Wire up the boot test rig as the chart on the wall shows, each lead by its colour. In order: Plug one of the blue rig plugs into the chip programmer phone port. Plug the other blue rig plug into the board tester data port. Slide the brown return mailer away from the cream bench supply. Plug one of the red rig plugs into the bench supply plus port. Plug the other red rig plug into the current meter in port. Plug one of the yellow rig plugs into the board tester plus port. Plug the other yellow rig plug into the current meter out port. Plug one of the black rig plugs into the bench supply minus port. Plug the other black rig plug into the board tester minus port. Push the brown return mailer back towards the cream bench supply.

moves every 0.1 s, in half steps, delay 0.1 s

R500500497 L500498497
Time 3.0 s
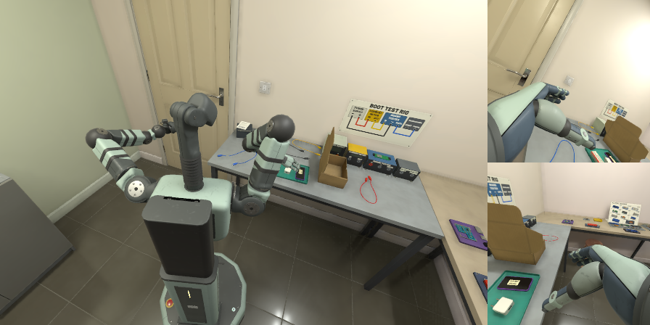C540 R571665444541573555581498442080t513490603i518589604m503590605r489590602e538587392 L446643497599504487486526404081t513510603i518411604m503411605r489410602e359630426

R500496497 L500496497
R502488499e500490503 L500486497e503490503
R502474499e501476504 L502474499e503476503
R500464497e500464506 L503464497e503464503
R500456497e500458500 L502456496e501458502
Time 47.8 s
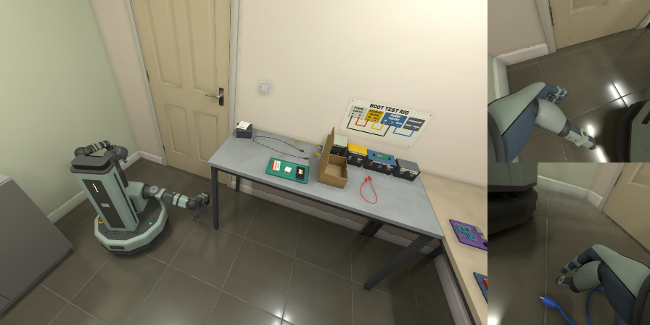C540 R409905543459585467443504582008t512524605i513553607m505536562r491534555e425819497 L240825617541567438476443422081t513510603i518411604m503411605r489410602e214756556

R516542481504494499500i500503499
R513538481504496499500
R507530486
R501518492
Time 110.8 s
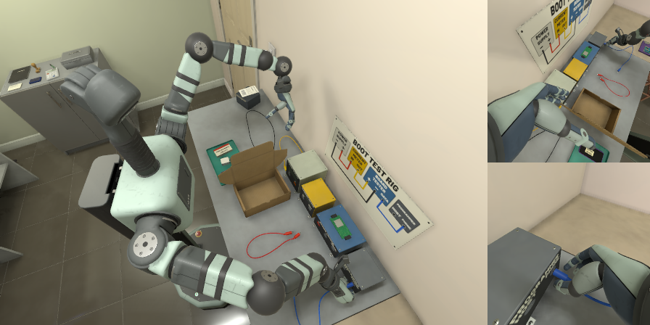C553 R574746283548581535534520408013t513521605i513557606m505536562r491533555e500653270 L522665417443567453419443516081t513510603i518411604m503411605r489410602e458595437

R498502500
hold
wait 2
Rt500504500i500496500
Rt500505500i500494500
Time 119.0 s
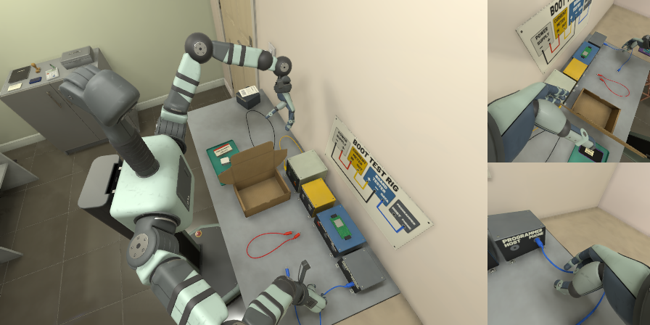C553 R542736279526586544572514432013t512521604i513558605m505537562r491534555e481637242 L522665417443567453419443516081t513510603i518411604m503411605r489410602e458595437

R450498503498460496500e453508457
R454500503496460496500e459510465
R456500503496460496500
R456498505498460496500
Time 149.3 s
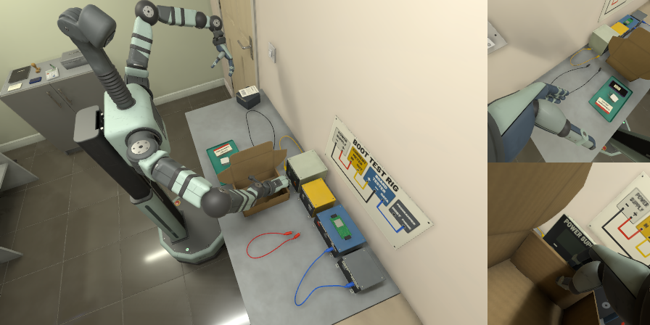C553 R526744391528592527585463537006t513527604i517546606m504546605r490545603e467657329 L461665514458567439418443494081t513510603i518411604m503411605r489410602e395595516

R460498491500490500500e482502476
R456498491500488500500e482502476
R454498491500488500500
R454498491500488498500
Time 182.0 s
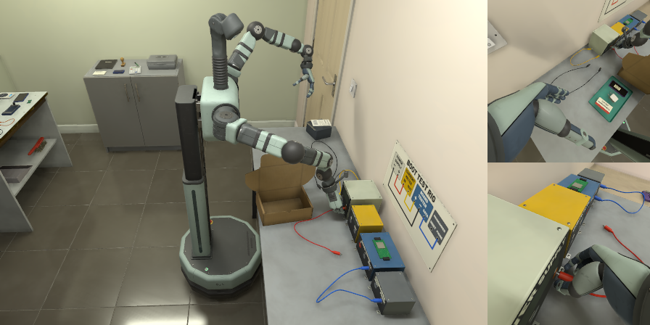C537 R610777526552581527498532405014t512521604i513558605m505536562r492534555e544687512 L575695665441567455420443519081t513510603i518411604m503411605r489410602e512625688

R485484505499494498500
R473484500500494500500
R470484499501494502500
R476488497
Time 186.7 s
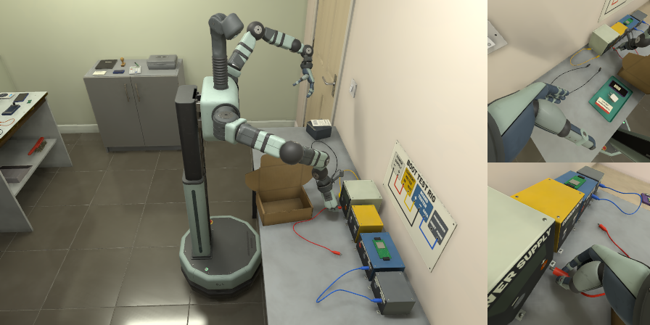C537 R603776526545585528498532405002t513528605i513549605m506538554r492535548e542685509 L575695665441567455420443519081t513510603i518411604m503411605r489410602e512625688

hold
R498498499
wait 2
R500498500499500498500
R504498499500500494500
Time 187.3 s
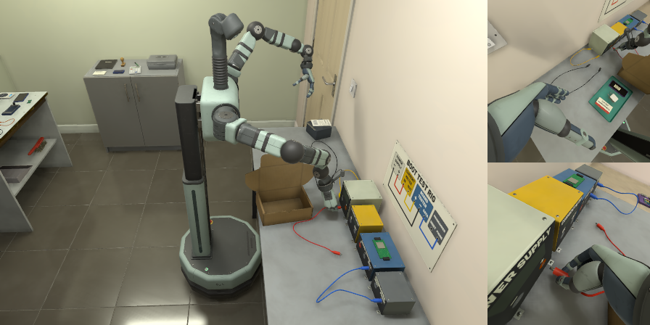C537 R603776526544586527498532405002t513528605i513549605m506538554r492535548e542685509 L575695665441567455420443519081t513510603i518411604m503411605r489410602e512625688

R508500498500500492500
R508500498500500492500
R508500500500500492500
R509500501502500493500
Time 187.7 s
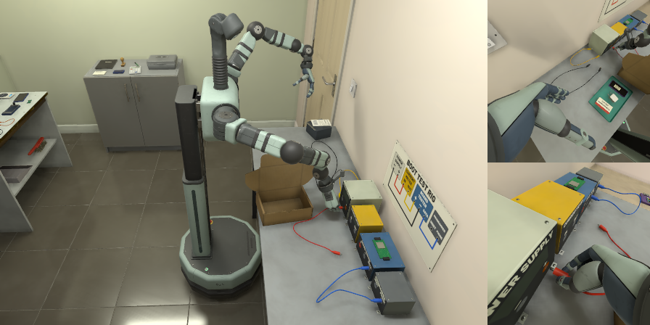C537 R605776525549583527499531405002t513528605i513549606m506538554r492535548e542686509 L575695665441567455420443519081t513510603i518411604m503411605r489410602e512625688

R509500501
R509498501
R509498501
R507498504
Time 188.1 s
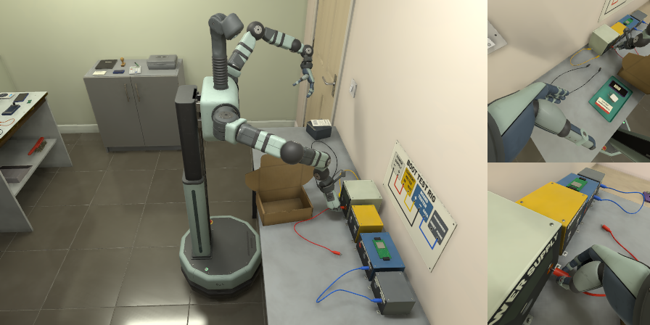C537 R607777525550582528500532405002t511529604i513550606m506538554r492535548e542686509 L574695665441567455420443519081t513510603i518411604m503411605r489410602e512625688

R506496505
R498498499
hold
hold
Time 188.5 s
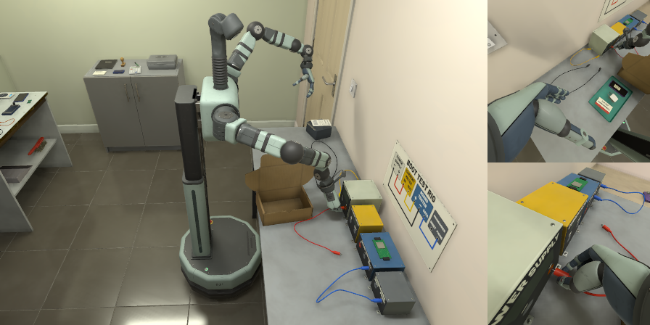C537 R607777525550582528500532405002t511529604i513550606m506538554r492535548e542686509 L575695665441567455420443519081t513510603i518411604m503411605r489410602e512625688

R498496501
R498496501
hold
hold
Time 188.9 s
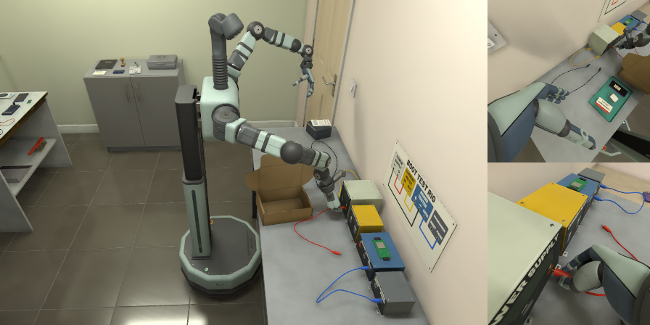C537 R607776525550582528500532405002t511529604i513550606m506538554r492535548e542686509 L575695665441567455420443519081t513510603i518411604m503411605r489410602e512625688

Rt504510497i502489496r500501499
R502498501t504515495i503484494
R507498502t504516494i503483493
Rt504517494i503483493m500500499
hold
R502498501
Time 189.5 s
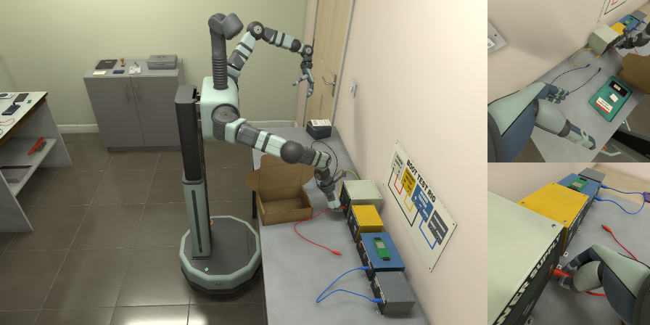C537 R607777525550582528500532405001t511530604i514549605m506538553r492536547e543686510 L574695665441567455420443519081t513510603i518411604m503411605r489410602e512625688

hold
R503496503t505520492i503478491
R507496504t506525488i504473486
R512498507t507526487
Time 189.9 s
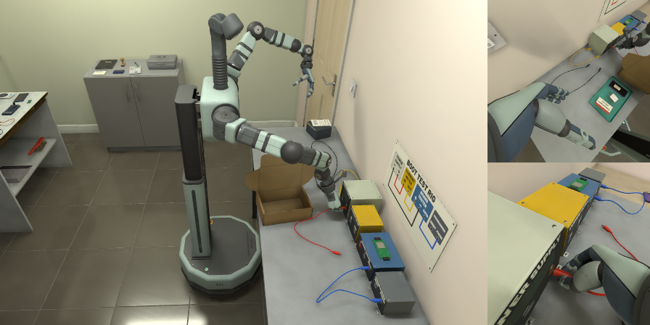C537 R608777525550582528500532405001t511530604i514549606m506538553r492536547e543686510 L574695665441567455420443519081t513510603i518411604m503411605r489410602e512625688

R515498508t507527487i506472485
R515498508t507526488
R517498507
R517498509
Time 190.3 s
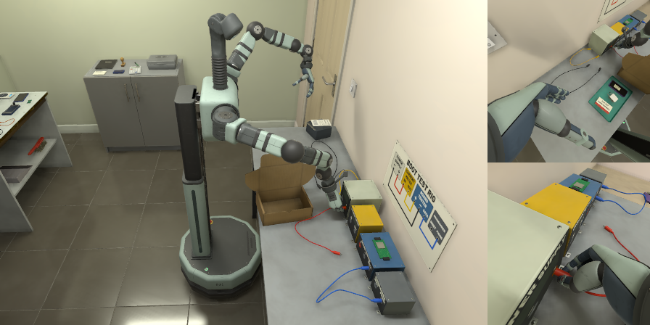C537 R609777526549582527499532405000t511531604i513549606m506538553r492536547e544687512 L574695665441567455420443519081t513510603i518411604m503411605r489410602e512625688

hold
hold
R515498508
hold
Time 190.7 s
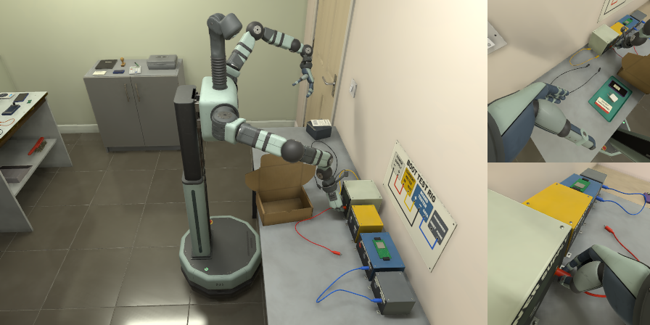C537 R610777526549583527499532405000t510531604i513549606m506538553r492536547e544687513 L574695665441568455420443519081t513510603i518411604m503411605r489410602e512626688

hold
R517498509t510526488i506472486r500500499
R522498510
R522498512t506526488i506472485
R520498511
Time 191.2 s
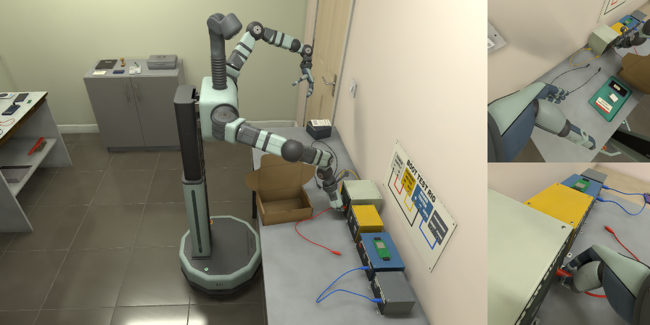C537 R610777526549583527499532405000t510531604i513550606m506538553r492536547e545687514 L574695665441568455420443519081t513510603i518411604m503411605r489410602e512626688

hold
R496496499499500498500
hold
hold
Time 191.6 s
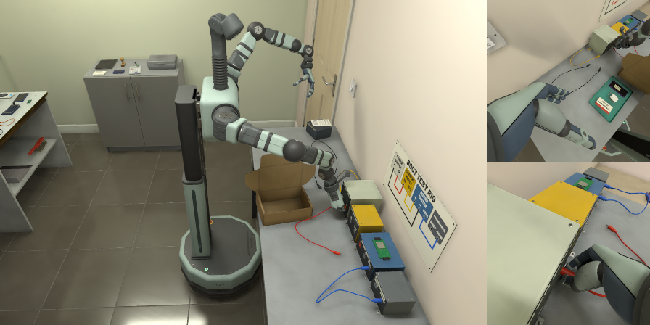C537 R611778527549583527499532405000t510534603i513548605m506538553r492536546e545688514 L575695665441567455420443519081t513510603i518411604m503411605r489410602e512625688

R498490501
hold
hold
R493488498501498498500t506519491i505476488
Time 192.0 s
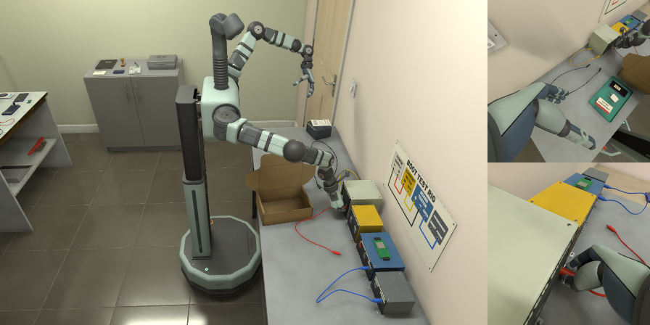C537 R611778527549583527499532405000t509534603i513548605m506538553r492536546e545687514 L575695665441567455420443519081t513510603i518411604m503411605r489410602e512625688

R491488497t506515493i504480491
R491488497t505512495i503483493
Rt504510496i503485494
Rt503509497i502487495
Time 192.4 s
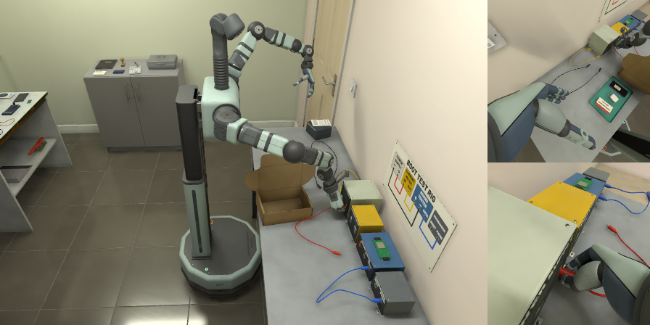C537 R611778527550582528500532405000t510533603i513549606m506538553r492536546e544687512 L575695665441567455420443519081t513510603i518411604m503411605r489410602e511625688

Rt503508498i502488496
R496496501t503507498
Ri502488496
Rt503508497
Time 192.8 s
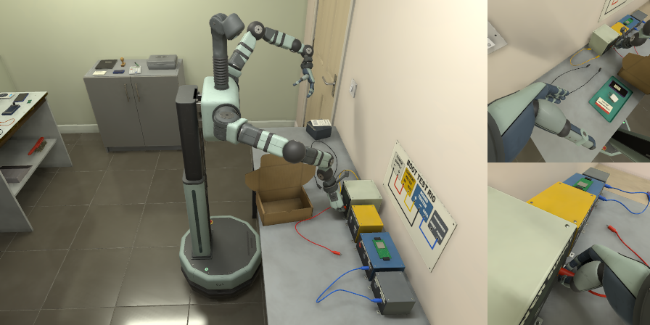C537 R611778527550582528500532405000t510532604i513549606m506538553r492536546e544687512 L575695665441567455420443519081t513510603i518411604m503411605r489410602e511625688

hold
hold
R498498501
hold
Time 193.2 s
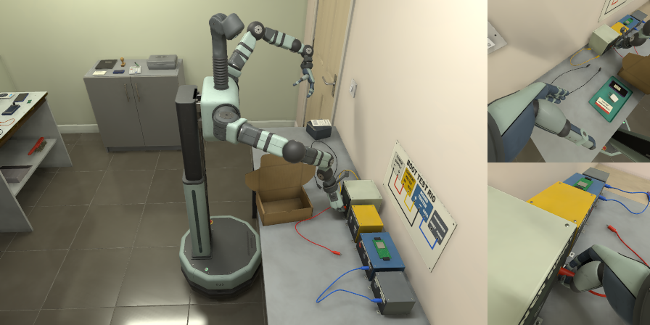C537 R611778527550582528500532405000t510532603i513549606m506538553r492536546e544687513 L575695665441567455420443519081t513510603i518411604m503411605r489410602e512625688

R496496501
hold
hold
R498498501
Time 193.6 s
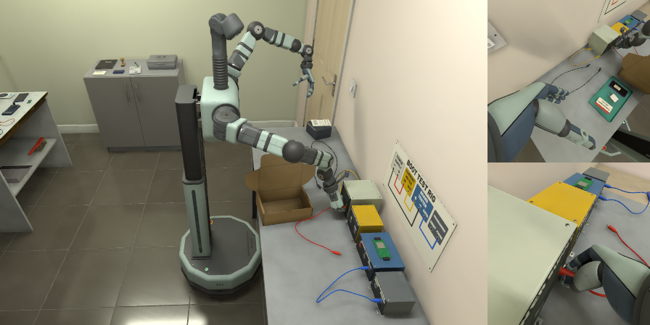C537 R611778527550582528500532405000t510533603i513549606m506538553r492536546e544687513 L575695665441567455420443519081t513510603i518411604m503411605r489410602e512625688

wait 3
Rt501505499i501493498
Rt500501500i500498500
Rt500499500i500501500
hold
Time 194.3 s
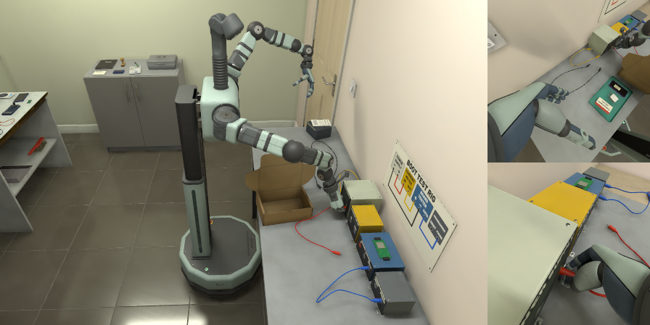C537 R611778527550582528500532405000t510532604i513550606m506538553r492536546e544687513 L575695665441567455420443519081t513510603i518411604m503411605r489410602e512625688

Rt500499500i500500499
Rt501499500i500500499
Rt501496500i500503500
Rt501492500i499508499m500499504r500499503
Rt501492501i499509500r500499504
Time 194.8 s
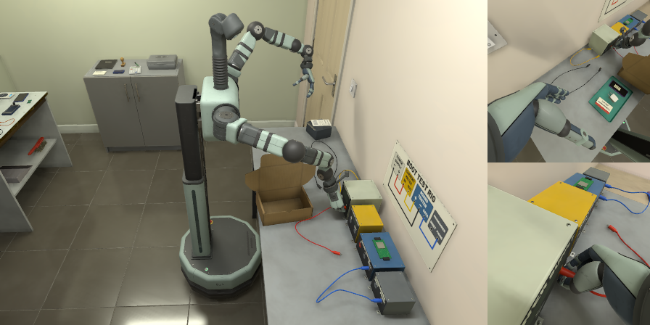C537 R611778527550582528500532405005t511528604i513554605m506537553r492536547e544687513 L575695665441567455420443519081t513510603i518411604m503411605r489410602e512625688

Ri500505500m500499507r500499504
Rt501496500i500501500r500499505
Rt501498500m499500505r500499505
Rm500500502
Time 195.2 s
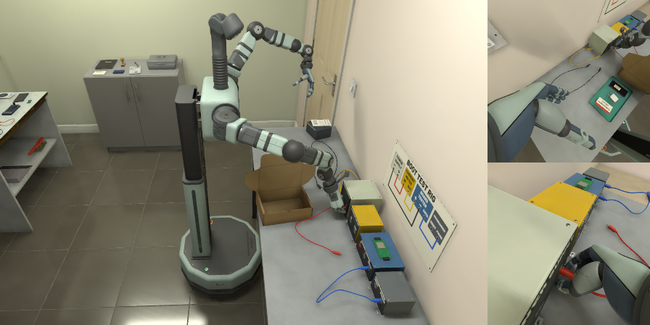C537 R611778527550582528500532405013t512522604i513559605m506536560r492534553e544687513 L575695665441567455420443519081t513510603i518411604m503411605r489410602e512625688

Ri500499500m500500502
Rr500500501
hold
R496494499
R489484497
R482470495
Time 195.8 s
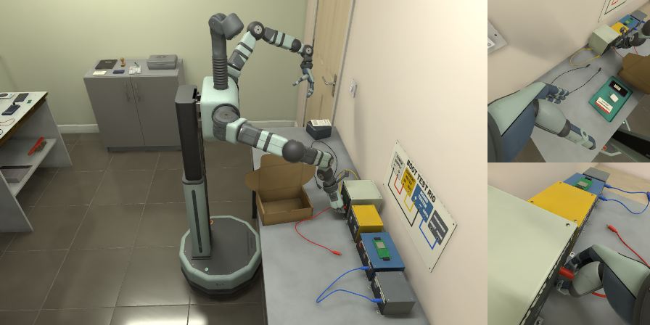C537 R611777527550582528500532405013t512521604i513558605m506536562r492534555e544687512 L575695665441567455420443519081t513510603i518411604m503411605r489410602e512625688

R475462493
R467460487498504501500
R456460474494506500500
R445466458492510500500
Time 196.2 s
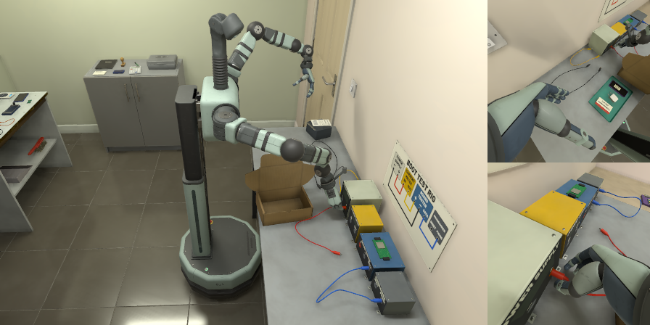C537 R605770525550582526499531405013t512521604i513558605m506536562r492534555e541681506 L574695665441567455420443519081t513510603i518411604m503411605r489410602e512625688

R431478439490514501500
R423488427488518502500
R424492423486518502500
R431496419486518502500e479484473
